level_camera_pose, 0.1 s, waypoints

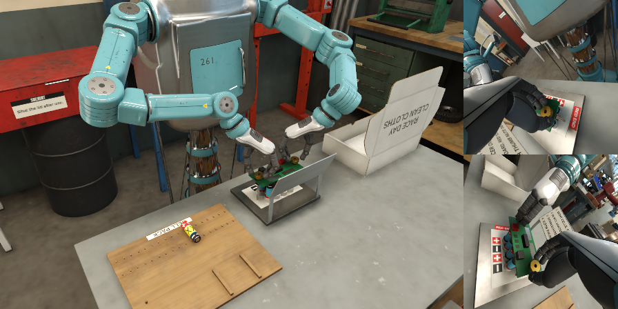R 78 574 776, -1 100 -1, 98 1 -22, 26, tips 15 26 124, 24 66 125, 6 67 125. L 193 574 854, 1 100 0, 100 -1 -1, 26, tips 15 -27 125, 24 -68 125, 7 -68 126. Base. Camera 1557, 0 55 83, 100 0 0
R520644444499600499598501478026t500500500i500500500m500500500 L548643463501600500600499499026t500500500i500500500m500500500 B500500500

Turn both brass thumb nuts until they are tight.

R520643444500600499596500528026i500502500m500501500 L548644463500600500588500548027t500501500m500499500
